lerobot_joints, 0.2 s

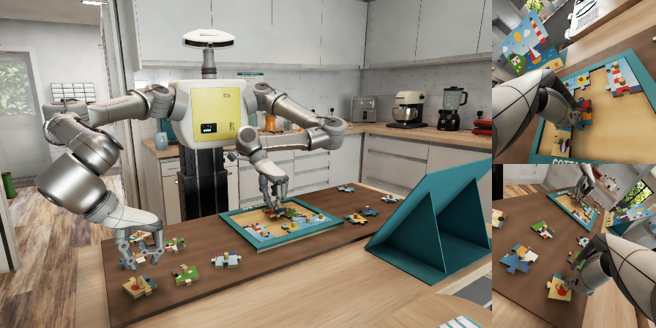R joints 62 64 -63 67 125 -78 -86, 663 -409 67, 1 1 -100, -7 100 1, 11, tips 15 32 135, 17 69 136, 7 47 80, -10 43 71. L joints 66 28 -84 125 34 -113 126, 526 8 59, 3 2 -100, -93 -37 -4, 1, tips 16 -38 135, 17 -62 136, 7 -48 73, -11 -45 65. Torso joints 768. Base. Camera 1256 -472 412, -86 45 -24, 47 88 -3
{"right_j1.pos": 62.4, "right_j2.pos": 64.1, "right_j3.pos": -62.9, "right_j4.pos": 67.1, "right_j5.pos": 124.9, "right_j6.pos": -77.8, "right_j7.pos": -85.7, "right_grip.pos": 10, "right_thumb_x.pos": 15.4, "right_thumb_y.pos": 31.5, "right_thumb_z.pos": 134.5, "right_index_x.pos": 16.7, "right_index_y.pos": 69.2, "right_index_z.pos": 135.8, "right_middle_x.pos": 7.1, "right_middle_y.pos": 47.4, "right_middle_z.pos": 80.2, "right_ring_x.pos": -10.4, "right_ring_y.pos": 43.4, "right_ring_z.pos": 71.2, "left_j1.pos": 66.1, "left_j2.pos": 28.3, "left_j3.pos": -84.5, "left_j4.pos": 125.0, "left_j5.pos": 33.9, "left_j6.pos": -112.7, "left_j7.pos": 125.8, "left_grip.pos": 1, "left_thumb_x.pos": 16.4, "left_thumb_y.pos": -37.5, "left_thumb_z.pos": 134.5, "left_index_x.pos": 17.3, "left_index_y.pos": -61.6, "left_index_z.pos": 136.2, "left_middle_x.pos": 6.7, "left_middle_y.pos": -47.6, "left_middle_z.pos": 72.7, "left_ring_x.pos": -10.7, "left_ring_y.pos": -44.7, "left_ring_z.pos": 65.0, "t1.pos": 768.1, "forward.pos": 0.0, "left.pos": 0.0, "turn_left.pos": 0.0}

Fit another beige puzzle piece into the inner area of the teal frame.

{"right_j1.pos": 63.7, "right_j2.pos": 61.0, "right_j3.pos": -62.9, "right_j4.pos": 59.3, "right_j5.pos": 123.9, "right_j6.pos": -84.0, "right_j7.pos": -91.8, "right_grip.pos": 10, "right_thumb_x.pos": 15.4, "right_thumb_y.pos": 31.4, "right_thumb_z.pos": 134.5, "right_index_x.pos": 16.6, "right_index_y.pos": 69.1, "right_index_z.pos": 135.8, "right_middle_x.pos": 7.1, "right_middle_y.pos": 47.4, "right_middle_z.pos": 80.3, "right_ring_x.pos": -10.4, "right_ring_y.pos": 43.4, "right_ring_z.pos": 70.7, "left_j1.pos": 66.2, "left_j2.pos": 28.5, "left_j3.pos": -84.7, "left_j4.pos": 125.2, "left_j5.pos": 34.1, "left_j6.pos": -112.5, "left_j7.pos": 126.1, "left_grip.pos": 0, "left_thumb_x.pos": 17.3, "left_thumb_y.pos": -43.0, "left_thumb_z.pos": 133.2, "left_index_x.pos": 18.1, "left_index_y.pos": -56.2, "left_index_z.pos": 134.6, "left_middle_x.pos": 6.7, "left_middle_y.pos": -47.5, "left_middle_z.pos": 72.5, "left_ring_x.pos": -10.7, "left_ring_y.pos": -44.7, "left_ring_z.pos": 65.0, "t1.pos": 768.4, "forward.pos": 0.0, "left.pos": 0.1, "turn_left.pos": 0.0}
